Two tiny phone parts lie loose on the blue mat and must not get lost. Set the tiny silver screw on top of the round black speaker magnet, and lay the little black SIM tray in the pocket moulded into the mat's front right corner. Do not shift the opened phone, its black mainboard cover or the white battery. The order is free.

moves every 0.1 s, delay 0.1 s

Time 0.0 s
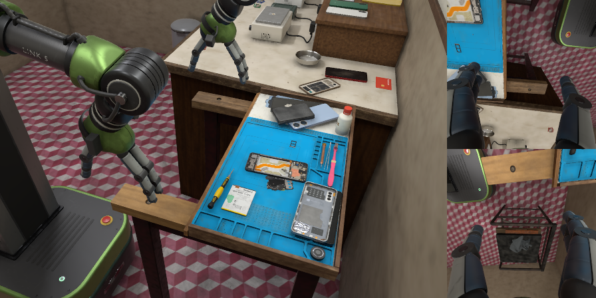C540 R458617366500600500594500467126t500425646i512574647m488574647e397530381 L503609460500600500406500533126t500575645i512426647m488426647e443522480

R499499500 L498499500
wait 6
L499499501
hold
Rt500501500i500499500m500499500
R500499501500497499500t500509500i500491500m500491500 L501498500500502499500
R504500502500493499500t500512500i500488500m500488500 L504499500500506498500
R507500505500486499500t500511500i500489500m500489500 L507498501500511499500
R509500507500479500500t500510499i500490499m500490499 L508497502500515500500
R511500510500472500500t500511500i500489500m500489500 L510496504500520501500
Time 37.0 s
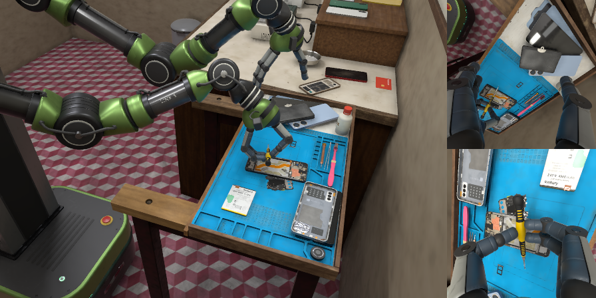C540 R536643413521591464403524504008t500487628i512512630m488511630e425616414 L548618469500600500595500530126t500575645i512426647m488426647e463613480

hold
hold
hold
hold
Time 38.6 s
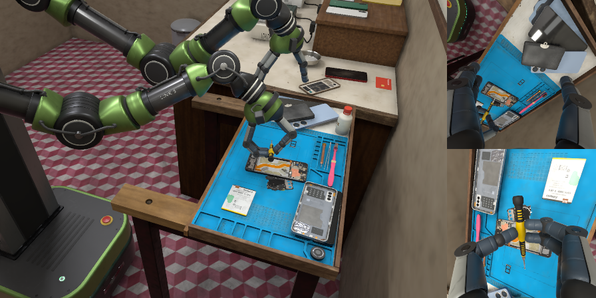C540 R537635404523589462404527506008t500487628i512512630m488511630e426616409 L547619464500600496596501529126t500575645i512426647m488426647e462614478

R509496421496507493500 L491508435485505500500
R509496420496507493500 L490509429483506500500
R508496420495507493500 L489509426482506500500
R508496419494507493500 L489510425482507500500
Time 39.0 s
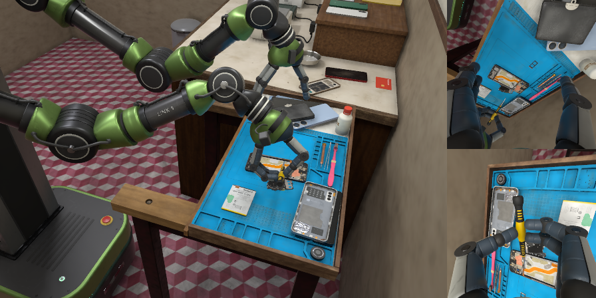C540 R540634383526587457406533511008t500487628i512512630m488511630e426617402 L545621447500599483597504524126t500575645i512426647m488426647e461615474

R508496419494506493500 L489510424482507500500
R508495418493506494500 L489510425482507501500
R508496419493505494500 L489510425481507501500
R507498424493505495500 L490511425481507501500
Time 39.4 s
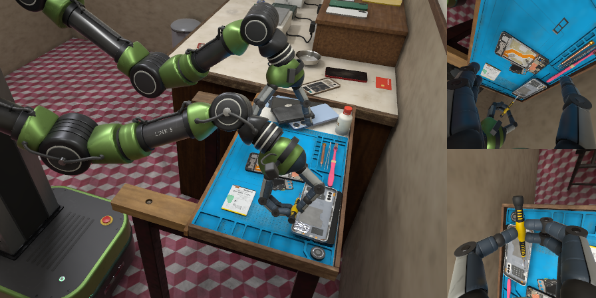C540 R543632355528581449410541515008t500487628i512512630m488511630e428615389 L542625420497593463599509514126t500575645i512426647m488426647e457616467

R506502431494504495500 L490511425481507501500
R503511448496502495500 L490511425482507501500
R500520464497500496500 L491511427482507501500
R498522479498498497500 L492511432484507500500
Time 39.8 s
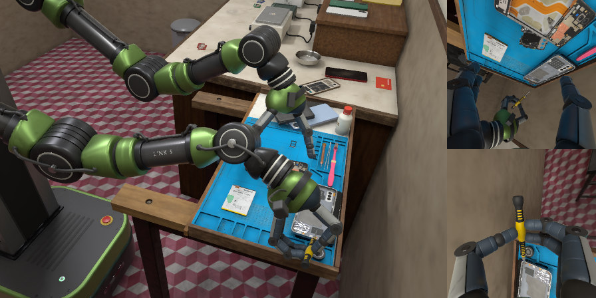C540 R545634334530577443413546516008t500487628i512512630m488511630e428612381 L539628396492584446599512505126t500575645i512426647m488426647e455615461

R497520489 L494512438486505500500
R497513495 L496512447488504500500
L497512454490502500500
L499511462492502499500
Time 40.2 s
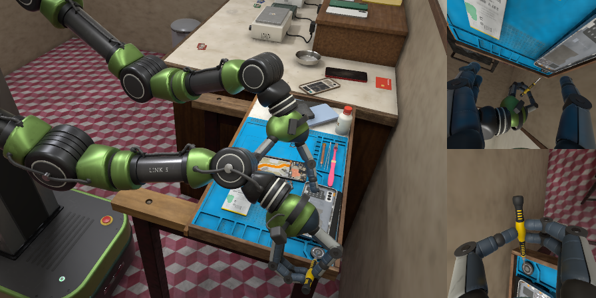C540 R545640330533575443413548514008t500487628i512512630m488511630e427615380 L537632377488575435599513497126t500575645i512426647m488426647e455611456

L499510467494501499500
L499510470495501499500
L499509471495500499500
L500509474495500499500
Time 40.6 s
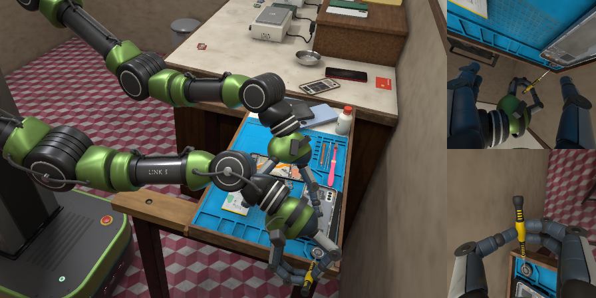C540 R545640330533575443414548514008t500487628i512512630m488511630e426615380 L537635366487571430599513494126t500575645i512426647m488426647e455607452

L499507477496500499500
L499505485
hold
L499500498499500500500
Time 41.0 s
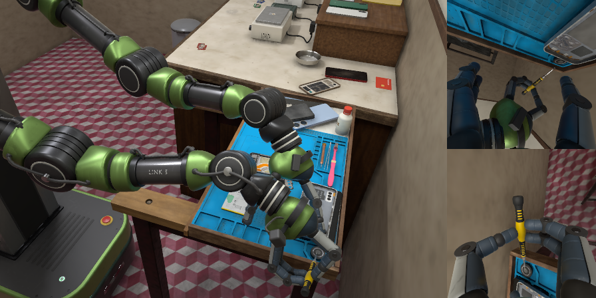C540 R545640330533575443414548514008t500487628i512512630m488511630e426615380 L538638359487568428599512493126t500575645i512426647m488426647e456602449

hold
hold
hold
hold
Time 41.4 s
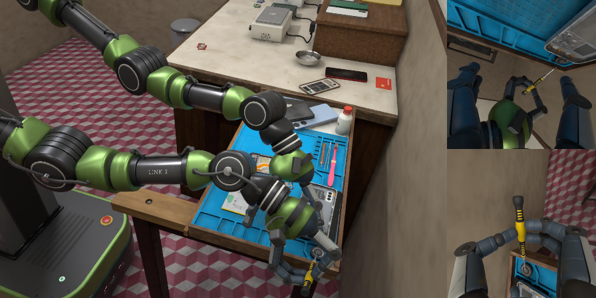C540 R545640330533575443414548514008t500487628i512512630m488511630e426615380 L538638358487567427599512493126t500575645i512426647m488426647e456602449

hold
L498498502
R499498501 L497498502
L497498502
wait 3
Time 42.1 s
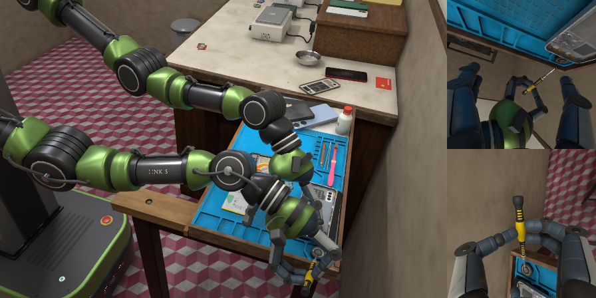C540 R545640330533575443414548514008t500487628i512512630m488511630e427615380 L537638359487567427599512493126t500575645i512426647m488426647e455603449

R501500503500498499500 L498502499498498500500
R503502505500497499500 L498506496496497500500
R505504506500495499500 L498510493494496500500
R506505507499495499500 L498512491493495499500
R505505505499496499500 L498513491493495500500
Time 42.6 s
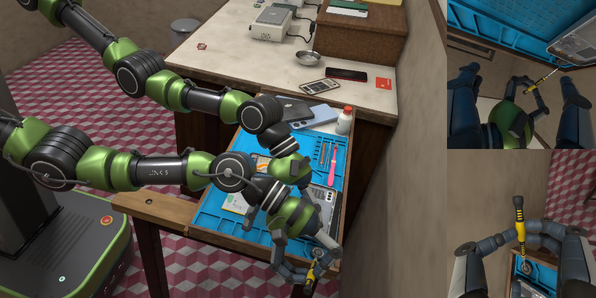C540 R547641331536575444413549511008t500487628i512512630m488511630e426615380 L537640357490564424599512496126t500575645i512426647m488426647e454605450

R503505503500497499500 L497513492494496500500
R500503502500498499500 L498510494495497501500
R499501501 L498508496496498501500
L499505498497499502500
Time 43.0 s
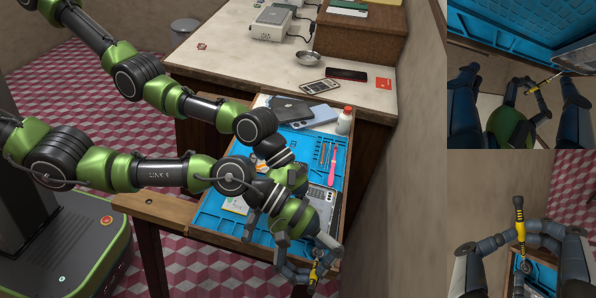C540 R548643332538574445414550508008t500487628i512512630m488511630e426615380 L537644354492559420599512499126t500575645i512426647m488426647e453607449

L499504500497500502500
L499502501498500502500
L499503502498500502500
L498502502499501502500
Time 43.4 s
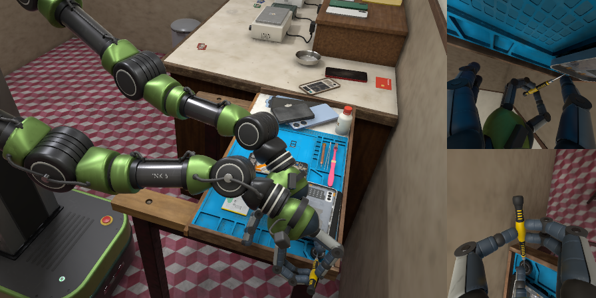C540 R548643332538574445414550508008t500487628i512512630m488511630e426615380 L537646354491557418599514499126t500575645i512426647m488426647e454605449

L498502502499501502500
hold
hold
hold
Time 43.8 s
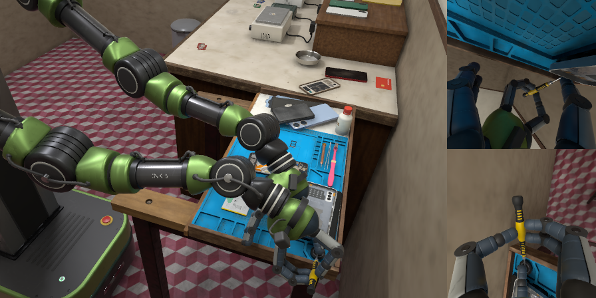C540 R548643332538574445414550508008t500487628i512512630m488511630e426615380 L538646354490556418599516498126t500575645i512426647m488426647e455604449

hold
hold
hold
hold
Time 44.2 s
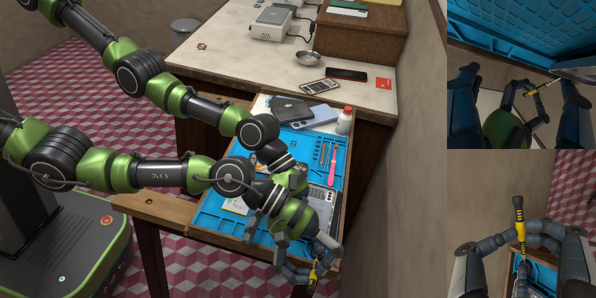C540 R548643332538574445414550508008t500487628i512512630m488511630e426615380 L538646354490556418599516498126t500575645i512426647m488426647e455604449

hold
hold
hold
hold
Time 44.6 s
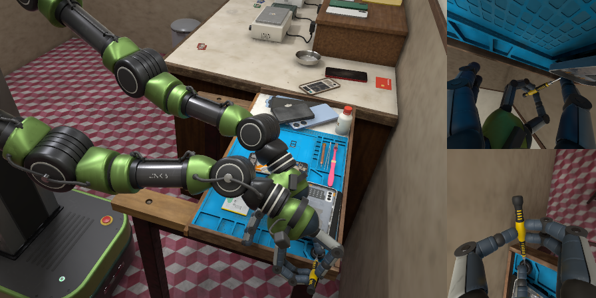C540 R548643332538574445414550508008t500487628i512512630m488511630e426615380 L538646354490556418599516498126t500575645i512426647m488426647e455604449

hold
Lt500499500
hold
Lt500499501
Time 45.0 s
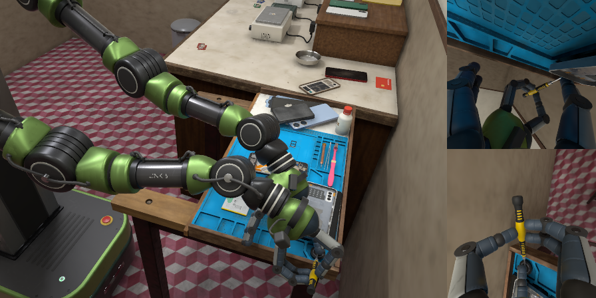C540 R548643332538574445414550508008t500487628i512512630m488511630e426615380 L538646354490556418599516498126t500575645i512426647m488426647e455604449

L498499501
R498498499500501500500
R496497497
R495496495500502500500
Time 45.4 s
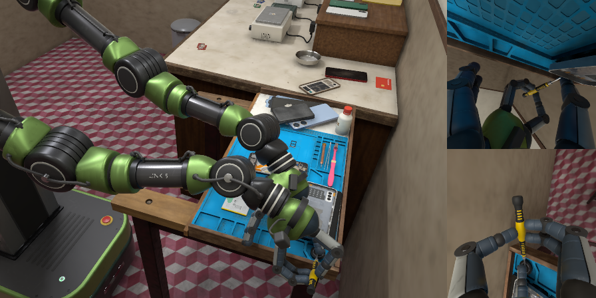C540 R548643332538574445414550508008t500487628i512512630m488511630e426615380 L538646354490556418599516498126t500575646i512426647m488426647e455604449

R494495493500503500500 Lt500499500
R494494493500503500500 L498498502
R493492492500504500500
R492489491500505501500 L498498502
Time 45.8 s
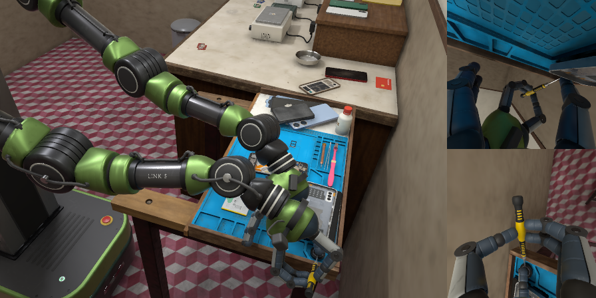C540 R546642330536574444414550511008t500487628i512512630m488511630e426615379 L538646354489556418599516498126t500574646i512426647m488426647e455604449

R491486489501506502500
R491485490501505502500 L498495501
R492486491501505502500 L497492501501499499500
R494490494 L497488502503500498500t500500499
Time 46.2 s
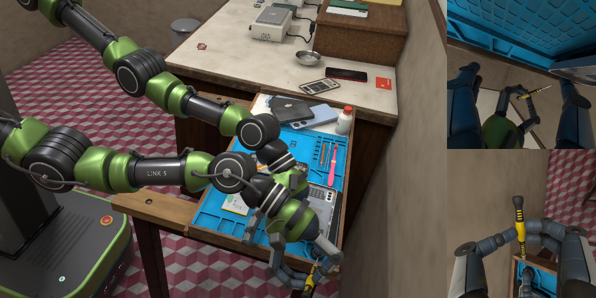C540 R544638326531576443414548516008t500487628i512512630m488511630e427614379 L538646354490556418599516498126t500574646i512426647m488426647e455604449

R496494497 L497485504505501498500t500501500
L498482507507502498500
L499482511508503498500
L499482512508503497500
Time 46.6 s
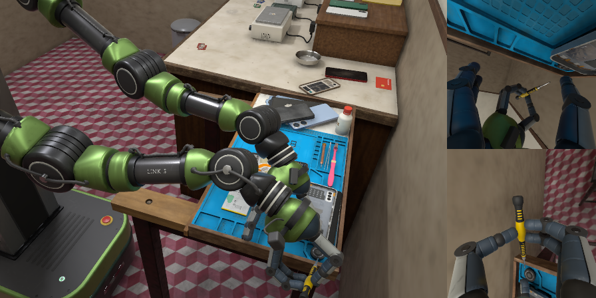C540 R543637325530576442414547518008t500487628i512512630m488511630e427613378 L537642355490561421599514498126t500575646i512426647m488426647e454605449

L500484512507503497500
L499489508505503498500
L499493505
hold
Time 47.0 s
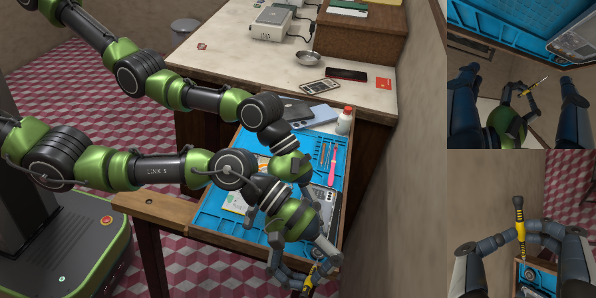C540 R543637325530576442414547518008t500487628i512512630m488511630e427613378 L538638358489566426599512496126t500575646i512426647m488426647e455604449

hold
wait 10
L501496507t500497500i500503500m500503500
R498497501 L505492514t500489500i500511500m500511500
R498492501500501500500 L511486526t500489500i500512500m500512500
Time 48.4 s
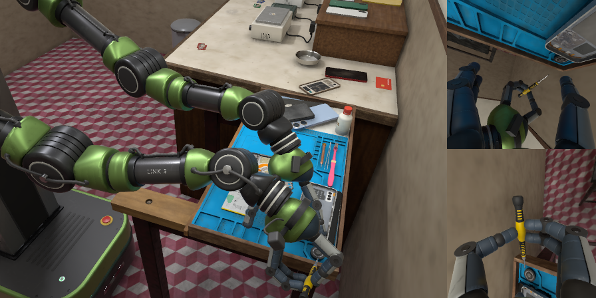C540 R543637325530576442414547518008t500487628i512512630m488511630e427613378 L538637359489567426599512495126t500573646i512428647m488428647e455604450

R496486504501502500500 L515482537502500500500t500490499i500511499m500511499
R491485514503503501500 L516483547506501500500t500490499i500511499m500511499
R484487526507504503500 L515487554510501499500t500490500i500512500m500512500
R477494538510504504500 L513493557514502499500t500489500i500513500m500513500
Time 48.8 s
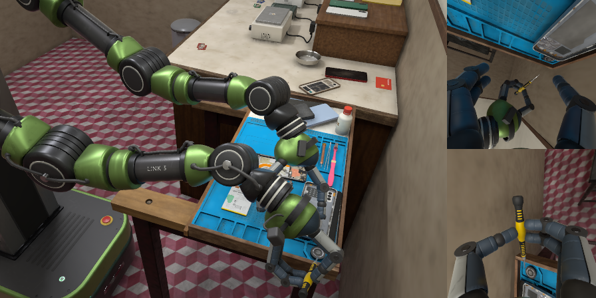C540 R542634327528577443414547520008t500487628i512512630m488511630e427614380 L543633370489569429599512496098t500559646i512444646m488444646e458605455

R472499547513503505500 L511497558517503498500t500488500i500513497m500513497
R470503551514503505500 L510500558518503498500t500489497i500512492m500512492
R469505553515503506500 L510500558519503497500t500489492i500514485m500514485
R469505553515503506500 L509501557519503497500t500487485i500512487m500512487
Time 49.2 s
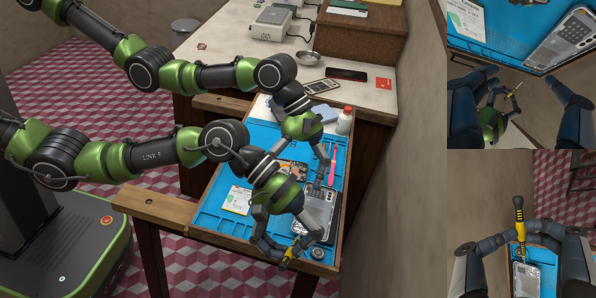C540 R534634341523585453413540529008t500487628i512512630m488511630e424620385 L547632388489580442599510495067t500545644i512461641m488461641e460606460

R469505554515502507500 L509501557519504496500t500488487i500511492m500511492
R468506554515502507500 L509501557519504496500t500489491i500510497m500510497
R469505553515501507500 L509501557519504496500t500489496i500506499m500506499
R469506553515501507500 L509501557519504496500t500491499i500505500m500505500
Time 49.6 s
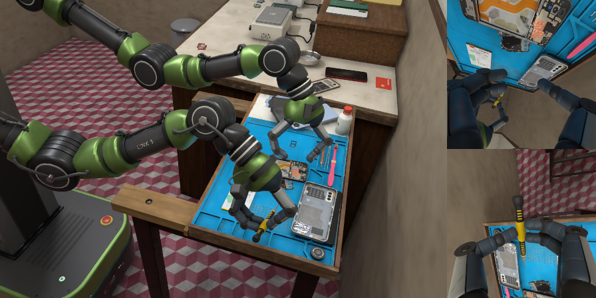C540 R525636358516593466411529536008t500487628i512512630m488511630e421625390 L550633406490591459599508493039t500530630i512474631m488474631e462606464

R469505553516501507500 L509501557519505495500t500497499i500502500m500502500
R468506554516500508500 L509502557519505495500t500494497i500506498m500506498
R469506553516500508500 L509502556519505494500t500497499i500502499m500502499
R469506553515499508500 L509503554518504494500t500493497i500504498m500504498
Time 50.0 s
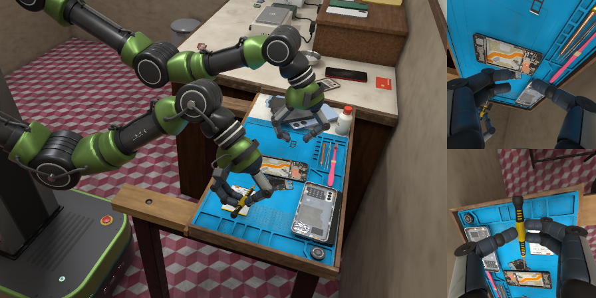C540 R515638375509598482410516540008t500487628i512512630m488511630e418628394 L553634424494597478599504489026t500522628i512479630m488479630e463607468

R470507551515499507500 L508505550517504494500t500501502i500499501m500499501
R475512543512499506500 L505511539513503496500
R481519531509500505500 L503516527509503497500
R488523518 L501518514
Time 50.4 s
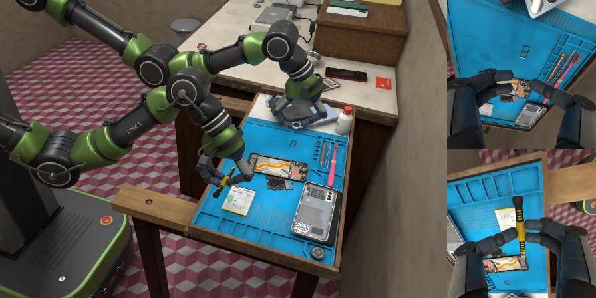C540 R506641390503600496409504541008t500487628i512512630m488511630e415632397 L556636439499600495599501486025t500522629i512479630m488479630e462611471

R494522509503500502500 L500518506
R497515503 L499516502
L499514500
L499513500
